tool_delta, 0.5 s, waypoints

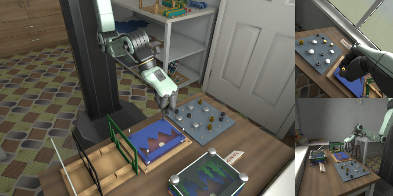R 67 486 574, 0 100 0, 72 0 -69, 5, tips 20 43 148, 31 65 149, 8 69 150, -13 52 67. Base. Camera 1304, 0 61 79, 100 -1 0

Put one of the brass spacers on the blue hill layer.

R500499541500500500495t500511497i499495498m500495498r500499500 B500500500
